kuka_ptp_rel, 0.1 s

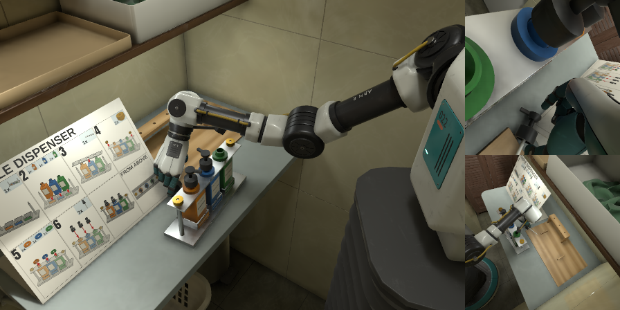R joints 39 16 60 42 -89 -93, 566 -310 46, 19 -17 -97, 13 98 -14, 38, tips 15 10 124, 15 83 126, 7 44 74, -10 40 66, -22 39 60. Torso joints 450. Base. Camera 339 487 808, 6 -77 -63, -100 -8 0

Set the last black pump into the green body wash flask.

PTP_REL {A1 0.41, A2 -0.05, A3 -1.38, A4 -0.07, A5 0.69, A6 -0.71}
GRIP(38.4)
